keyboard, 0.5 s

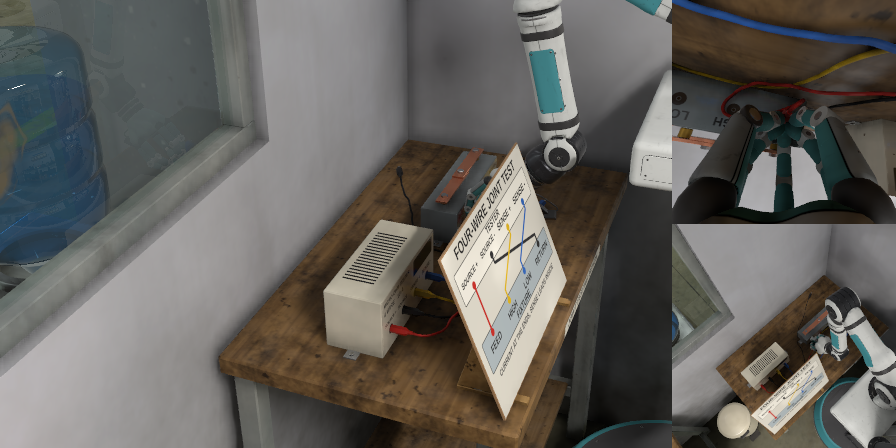R 238 1014 1705, -62 73 29, -75 -44 -50, 3, tips 0 -12 145, 16 2 145, 5 6 143, -5 7 143, -5 -3 142. Base. Camera 1069, -2 51 86, 100 5 0

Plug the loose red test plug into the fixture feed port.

> d1 r2 s2 z25 thumb 0 -30 13 index 33 -7 20 middle 21 28 20 ring -21 29 20 little -34 -11 20
